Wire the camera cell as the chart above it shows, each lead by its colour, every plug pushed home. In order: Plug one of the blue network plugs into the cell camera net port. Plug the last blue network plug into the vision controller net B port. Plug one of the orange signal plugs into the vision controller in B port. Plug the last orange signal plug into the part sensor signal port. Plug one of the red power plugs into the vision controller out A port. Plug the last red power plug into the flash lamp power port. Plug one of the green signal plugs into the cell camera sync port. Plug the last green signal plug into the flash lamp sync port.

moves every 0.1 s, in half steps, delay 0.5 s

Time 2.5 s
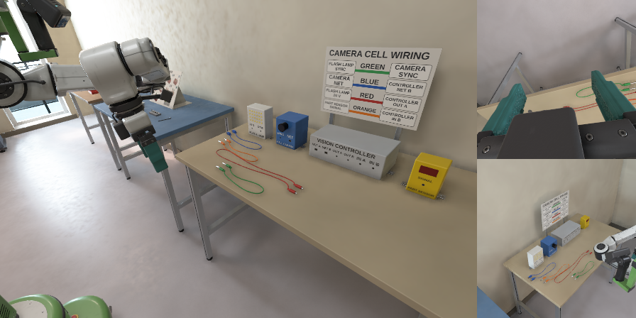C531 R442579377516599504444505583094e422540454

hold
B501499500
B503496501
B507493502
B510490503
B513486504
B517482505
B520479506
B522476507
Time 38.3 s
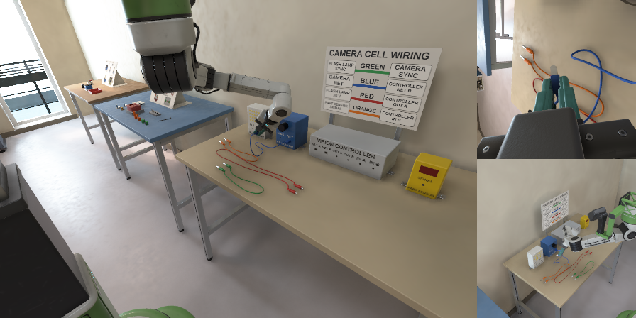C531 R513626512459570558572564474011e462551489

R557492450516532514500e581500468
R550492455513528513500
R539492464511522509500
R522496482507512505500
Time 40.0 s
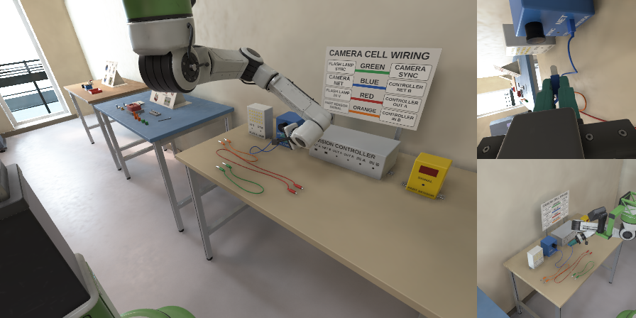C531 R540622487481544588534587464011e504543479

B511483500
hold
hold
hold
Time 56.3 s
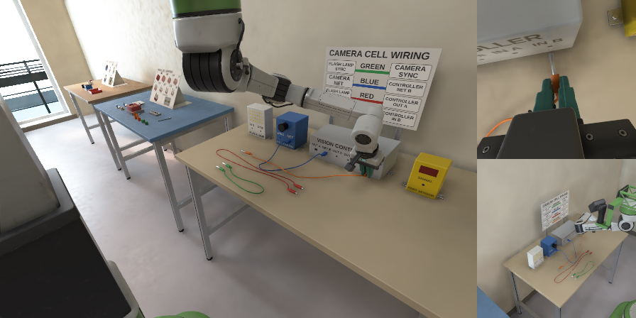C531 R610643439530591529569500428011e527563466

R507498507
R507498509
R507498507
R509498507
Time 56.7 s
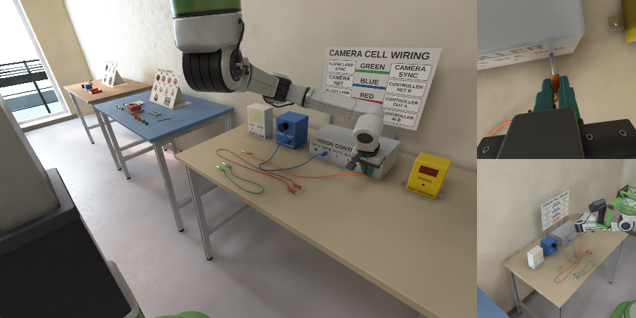C531 R612643440530591529569500428011e528563466

R509498509
R509498511
R509498509
R509500509
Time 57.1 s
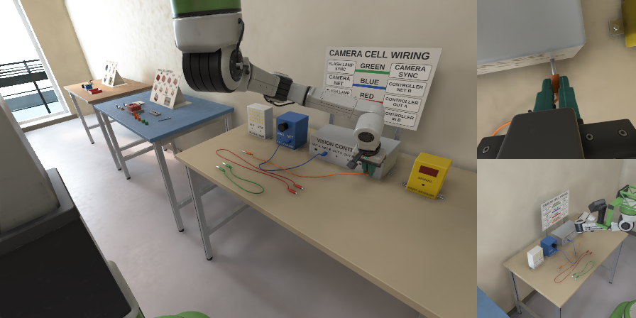C531 R613643442530591528569500427011e529562466

R509500511
R511498513
R514498515
R514498515
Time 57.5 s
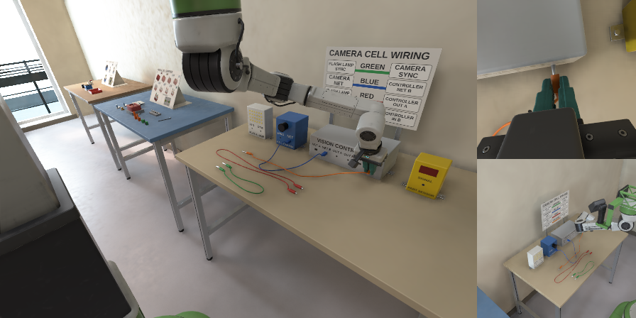C531 R615643443530591528569500427011e529562466

R512498515
R511498513
hold
hold
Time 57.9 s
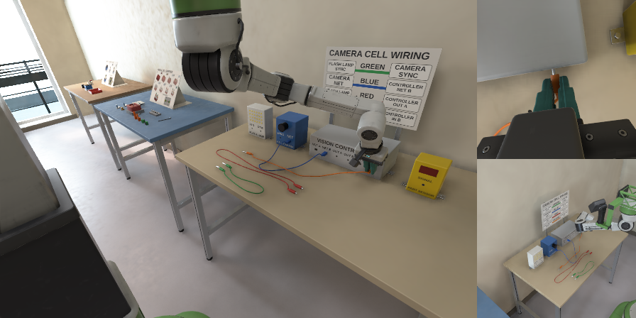C531 R616643444529591528569500428011e530562465

R502498504
R498498500
R498498498
hold
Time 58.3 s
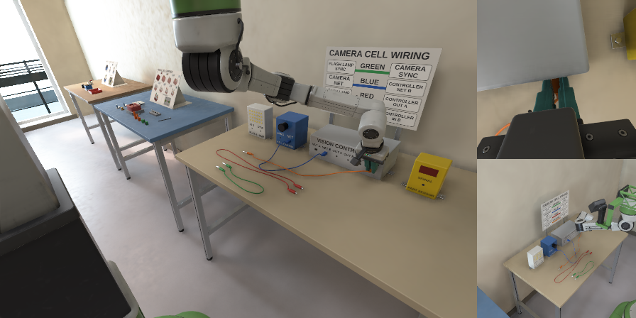C531 R617643445529591528569500427011e530562465

hold
R498498500500500500514
R498498500500500500511
hold
hold
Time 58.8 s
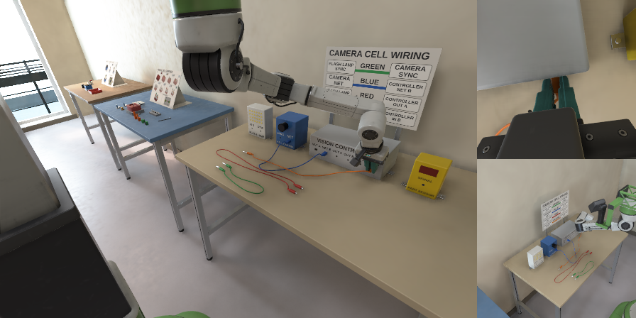C531 R617643445530591529569500427011e530562465

R500500500
hold
hold
hold
R487472487500500500506e497480510
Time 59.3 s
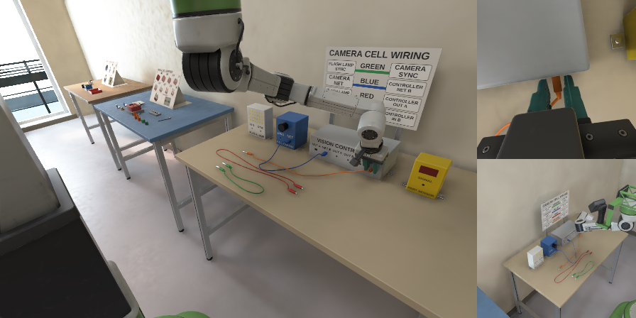C531 R617643445531591529569500427023e530562465

R469444475500498500500e488468521
R444436486500490500500e471468529
R426448506500478500500e455478531
R415468531500468500500e443490530
R409488550500462502500e435498529
R406500560500460502500e428504525
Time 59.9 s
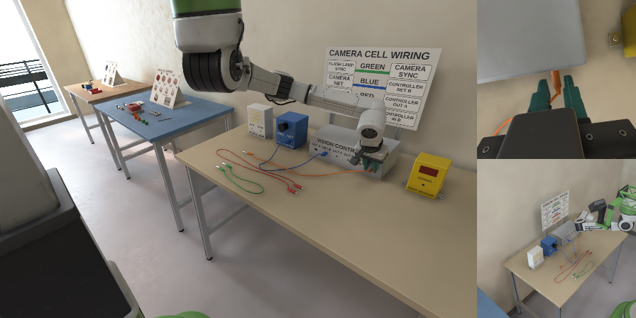C531 R615639444531591529569500428022e529561466

R408498560500458500500e426504522
R407498558500458500500e423506518
R407500558500458502500e423504516
R406500560500460502500e423502512
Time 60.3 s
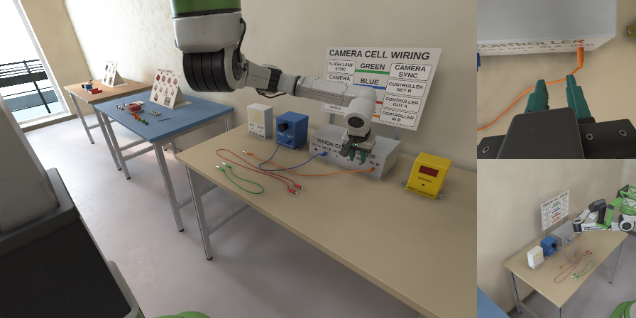C531 R600630447526591534580499440028e521556472

R408500560502460500500e422502508
R407498558502460500500e422498506
R407498556500458502500e424500502
R407500556500458502500e423500498
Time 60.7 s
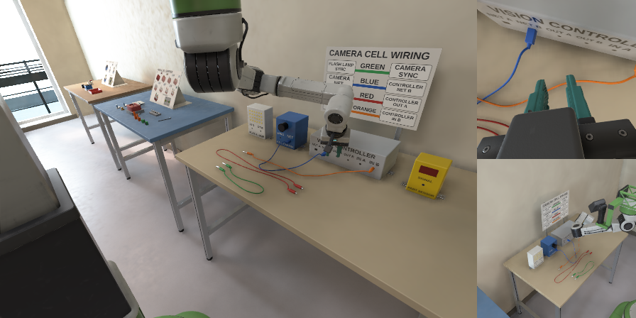C531 R581630459515591540594499466028e505556478

R407504556500460500500e423500494
R407506556502460500500e425500492
R407508556502460502500e429500489
R409512556500460502500e432504485
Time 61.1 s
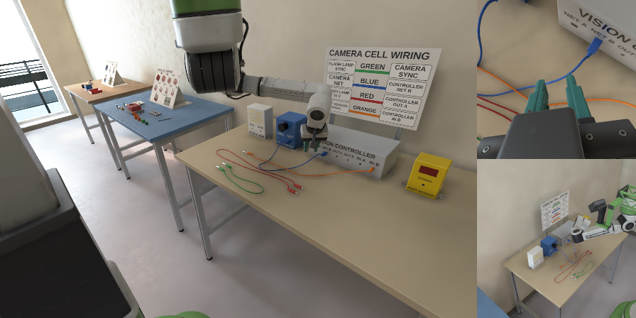C531 R561630472502590543600500495028e488557480

R407516556500460500500e434506481
R407520554500460500500e437508478
R409524554500460500500e445510477
R409526554500458502500e454510479
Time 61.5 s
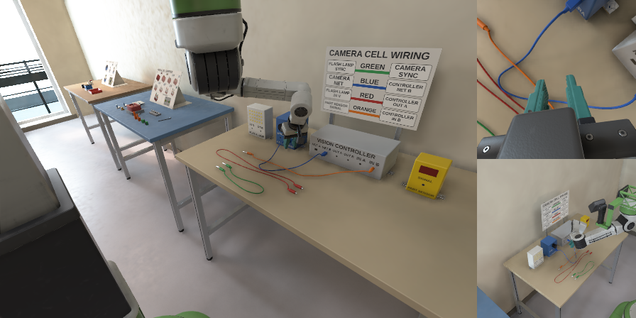C531 R542631484490590542597500525028e472557479

R411526553500460502500e458510478
R424522544502466500500e466510481
R441516534502474500500
R468508519500486500500
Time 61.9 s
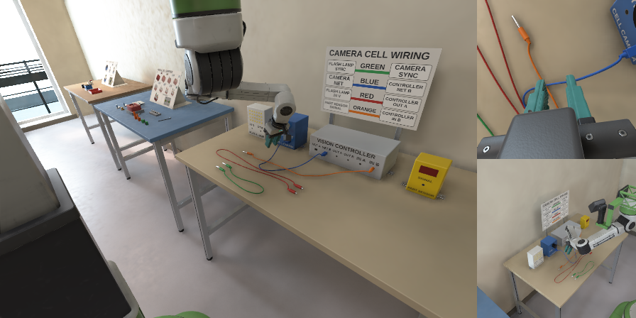C531 R523634496478590537586500552028e458558476

R489502507
hold
hold
hold
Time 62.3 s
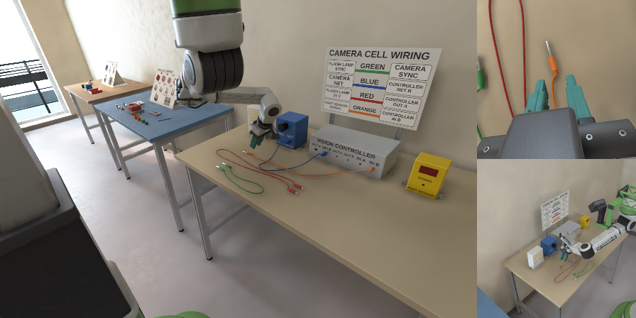C531 R506640507468590530569500573028e449560472

hold
hold
R502498498
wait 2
R500500500
hold
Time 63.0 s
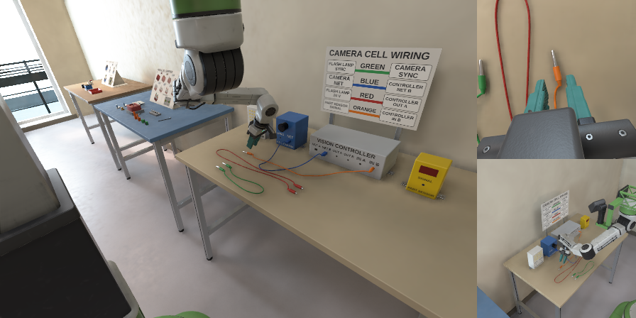C531 R503640509467590529566500575028e447561471

R496510502500498500500
R489526509500494500500
R485540512500494500500
R487546511500494500500
R493542507502496500472e510518495
R498532502
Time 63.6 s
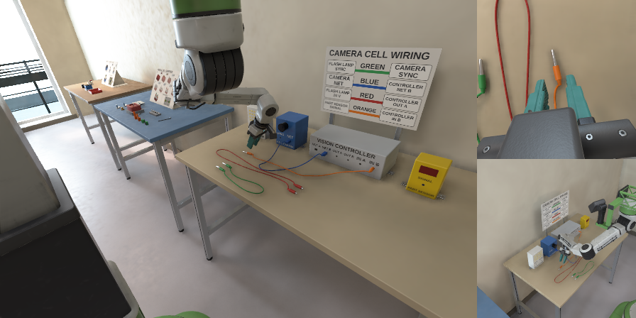C531 R504640509467590529566500575028e447561471

R500518500
hold
hold
hold
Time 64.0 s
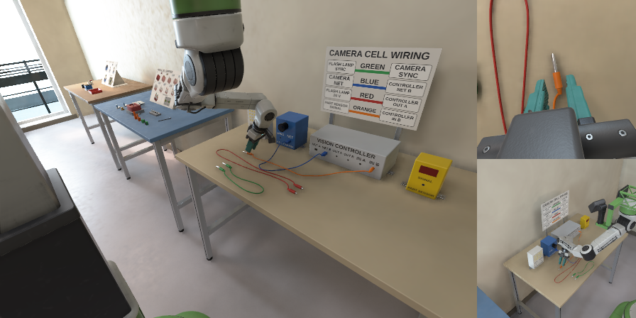C531 R501648511466590527563500578028e448565469

hold
hold
hold
R504468496500502500500
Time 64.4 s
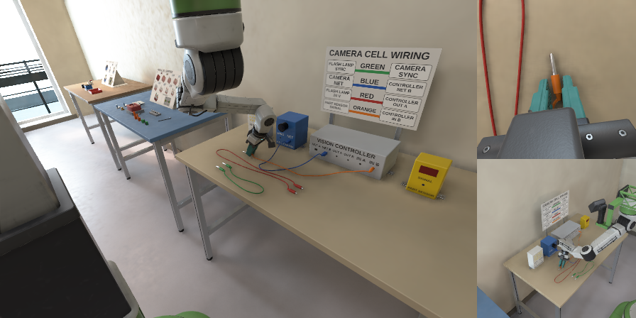C531 R501652511466590528562500578015e449567469

R515440488500506500500
R543438467500514500500e506470517
R571454444498524502500e526480521
R585466431500530502500e540490522
R587472431500530500500e548496521
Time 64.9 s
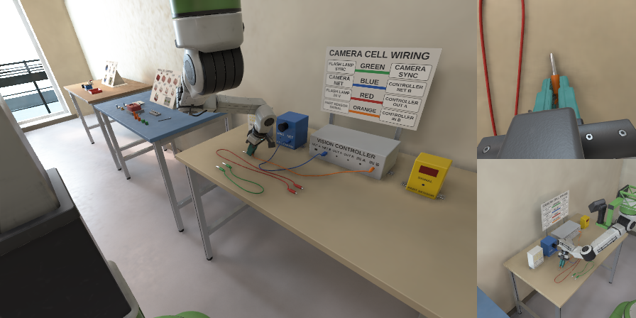C531 R501652511466590528563500578011e449567469

R589474430500530500500e557498522
R591474428500532500500e563498522
R589476428500532500500e570500519
R589478428498532500500e576502516
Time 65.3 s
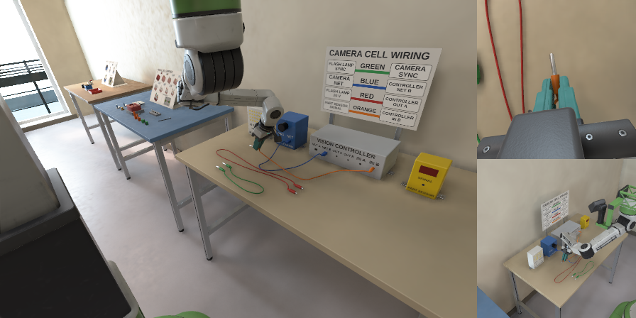C531 R511640502469590532572500569011e450562471

R591482428498532500500e584506512
R591484426500532500500e589506509
R591488426500530500500e593506505
R591488426500532500500e596506498
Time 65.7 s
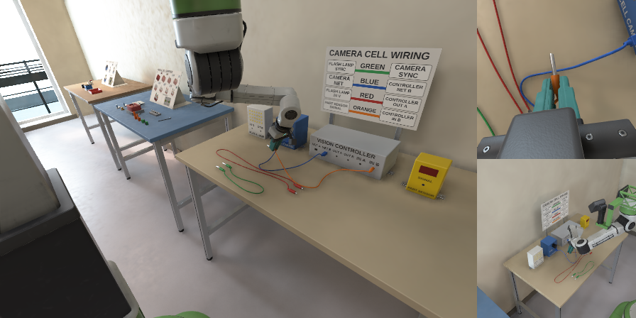C531 R530635487478590538586500551011e462561476

R593492426500532500500e598506492
R593494426500532500500e597506488
R593498426500532498500e597504482
R591498426500532498500e596502476
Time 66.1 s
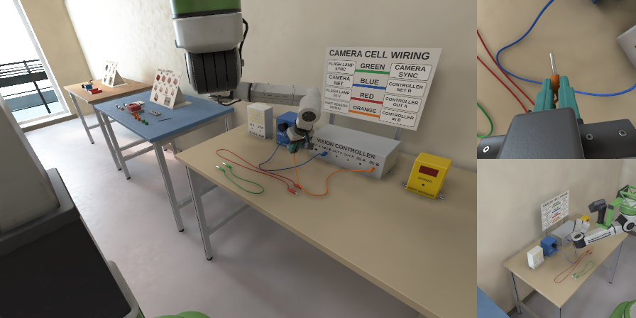C531 R549631472487590542595500530011e479562478

R591500424500532500500e595502470
R593502424500532500500e593502464
R593504424500532498500e588500461
R591506424500532498500e584498457
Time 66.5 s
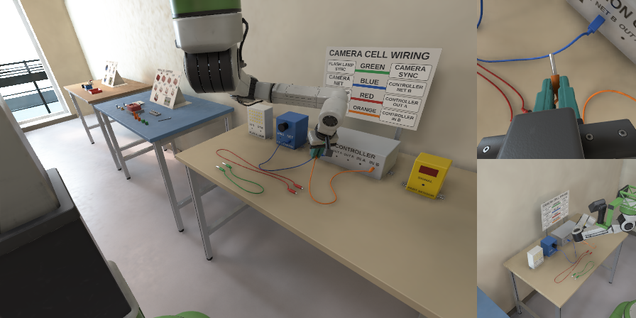C531 R568630456496590544600501507011e500563476

R591506424500532498500e583498451
R593506424500532500500e579498448
R593508424500532500500e575498444
R591510424500534498500e570496440
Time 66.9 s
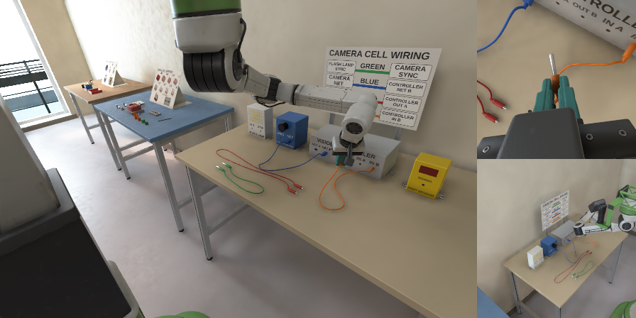C531 R587630440506590544599501484011e520564470

R591512424500534498500e566494439
R591512424500532498500e562496435
R591512424500532498500e559498430
R589512427500532498500e553496428
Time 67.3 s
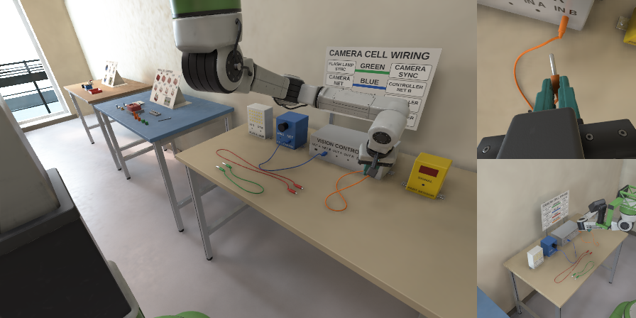C531 R606632423516590541593501462011e537563459

R576510438498528500500e544494437
R559506452498520500500
R534502474500512498500
R511500491
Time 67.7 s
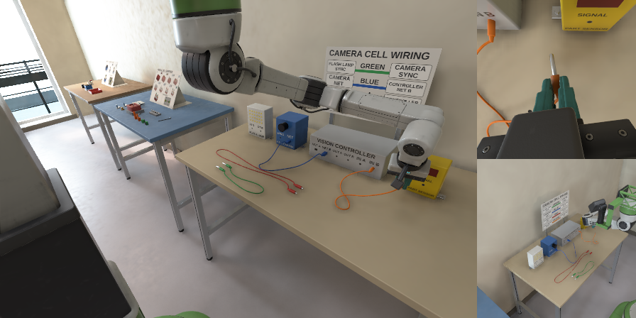C531 R625634407526590536581501442011e552562445

hold
hold
hold
hold
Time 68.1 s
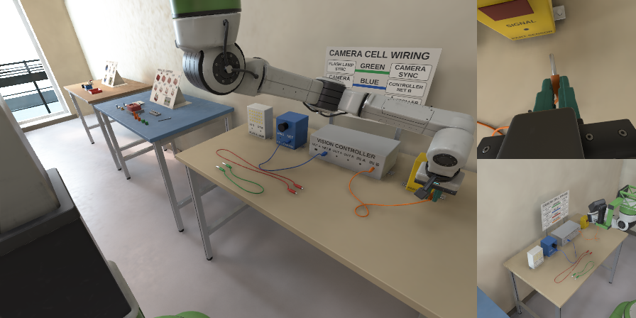C531 R639637394531590531570501428011e561561431

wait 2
R494510523
R490520543
R488526558
R490526557
R499518550
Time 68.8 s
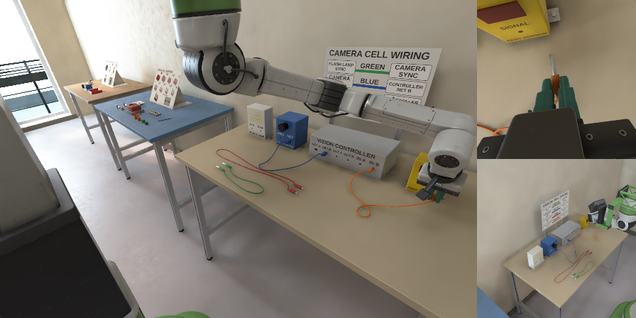C531 R639637394532590531569500427011e562562430

R508508535
R508502517
hold
hold
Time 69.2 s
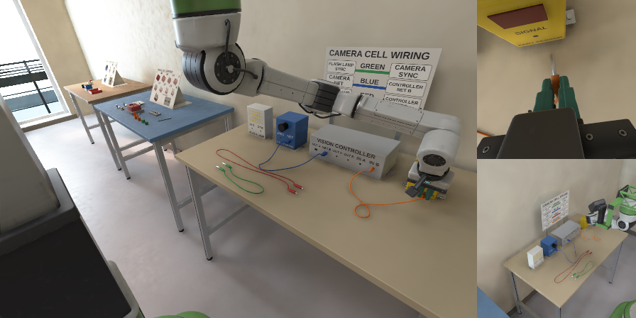C531 R638641403532590531569500427011e558564435

hold
R502498500
R506498503
R509498505
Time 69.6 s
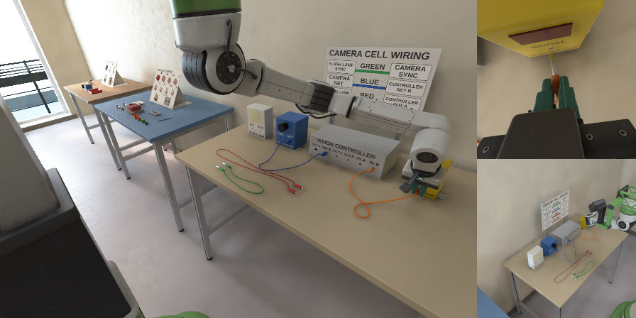C531 R639643409532590531569500427011e556565438

R509500507e506492497
R507500507
R507498507
R507498509
R509498509
R509500509
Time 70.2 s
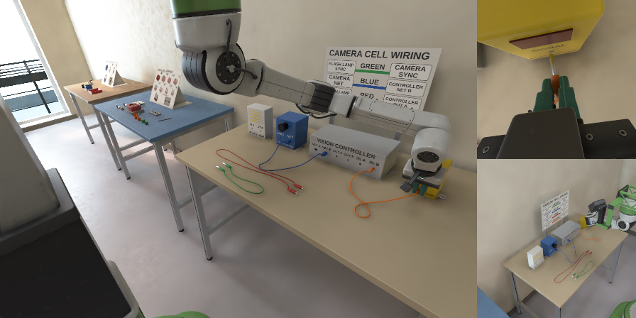C531 R640643410532590531569500427011e556565437

R507500509
R509498509
R509498511
R509498511
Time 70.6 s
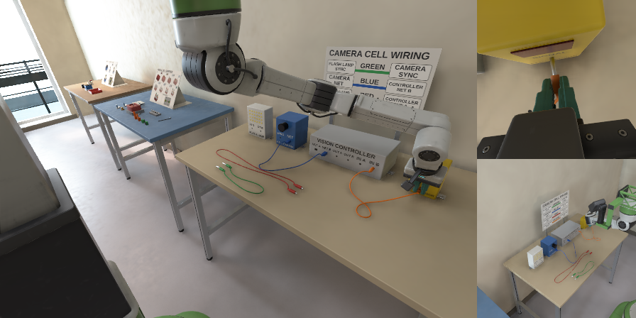C531 R641643411532590530569500427011e557564437

R509500511
R511500513
R514498515
R514498517
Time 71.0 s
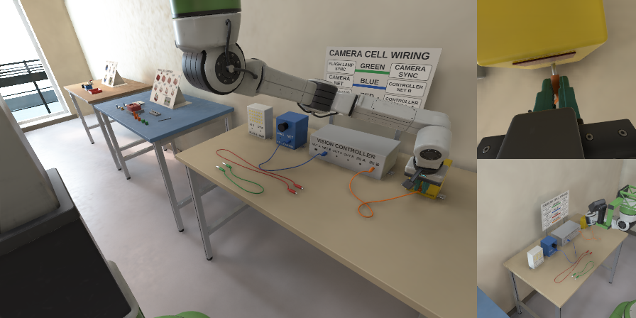C531 R643643413532590530569500427011e557564437

R514498515
R511498513
hold
hold
